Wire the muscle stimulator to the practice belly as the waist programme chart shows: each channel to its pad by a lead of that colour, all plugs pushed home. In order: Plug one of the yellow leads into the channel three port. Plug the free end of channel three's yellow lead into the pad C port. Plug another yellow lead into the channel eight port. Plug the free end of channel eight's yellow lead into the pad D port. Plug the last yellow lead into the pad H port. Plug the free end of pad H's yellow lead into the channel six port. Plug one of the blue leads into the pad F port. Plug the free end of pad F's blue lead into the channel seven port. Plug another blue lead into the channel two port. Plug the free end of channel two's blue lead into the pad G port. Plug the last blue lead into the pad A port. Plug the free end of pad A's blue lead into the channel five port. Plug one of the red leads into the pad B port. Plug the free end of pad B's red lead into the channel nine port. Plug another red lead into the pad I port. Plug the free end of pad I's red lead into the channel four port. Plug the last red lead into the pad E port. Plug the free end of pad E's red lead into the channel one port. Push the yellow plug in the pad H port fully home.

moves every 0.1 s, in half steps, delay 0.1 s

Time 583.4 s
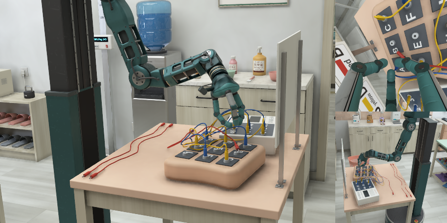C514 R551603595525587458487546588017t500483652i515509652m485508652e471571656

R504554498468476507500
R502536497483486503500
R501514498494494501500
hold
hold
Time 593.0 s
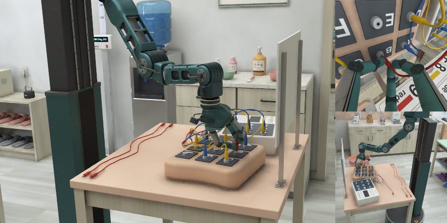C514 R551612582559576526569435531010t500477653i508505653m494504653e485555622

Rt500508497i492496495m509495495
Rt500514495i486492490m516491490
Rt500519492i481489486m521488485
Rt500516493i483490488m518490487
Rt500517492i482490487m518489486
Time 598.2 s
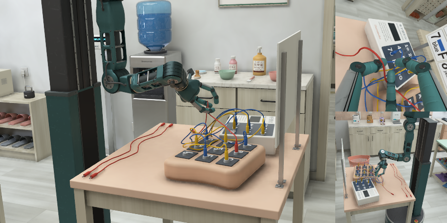C514 R536603662572562530543493410022t500481653i516509652m482510653e447574665

R456546564547524547500
R449546560547524547500
R445546552547524547500
R443548548549524546500
R444552546552522544500
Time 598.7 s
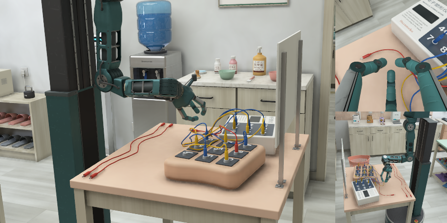C514 R523616678551573546513546412021t500481653i516509652m484509652e439574670

R452552542550520540500m499500500
R466548535547520535500
R483538527537518531500
R497526518526516530500
R503514509514510522500
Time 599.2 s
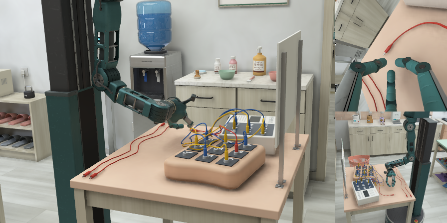C514 R513627689538564567478576439021t500481653i516509652m484509652e438574670

R502506504
hold
R500500500500500500500
hold
hold
R506498502490496508500
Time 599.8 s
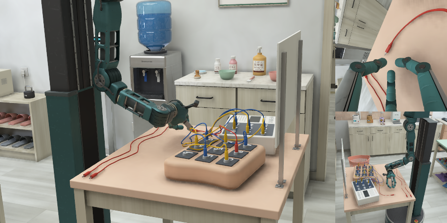C514 R514629690535564569471577443021t500481653i516509652m484510652e439574670

R512494508480494515500
R517490514468490522500
R520486521457490526500
R524482529446492528500
R524478536441494529500
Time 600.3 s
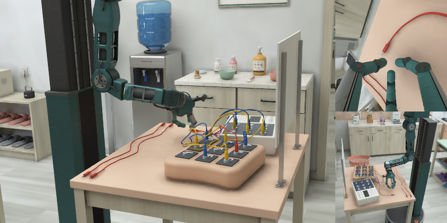C514 R517627693514588545463547420021t500481653i516509652m483510652e439574666

R521476539442500523500
R515478537447504517500
R508484527458506512500
R501488516468506507500
R498494506483504503500
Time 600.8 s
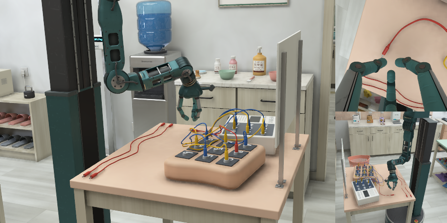C514 R521622700501600501457501410021t500481653i516509652m483510652e450574664

R499498502494502501500
hold
hold
R500484500t500499500i502501500m499501500
R500464500
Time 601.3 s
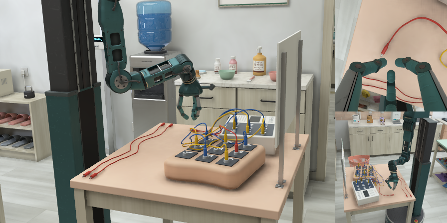C514 R520621700500600500456500410021t500481653i516509652m483510652e451574664

R500442500
R501428498
R501424498
R500426500
R500438500
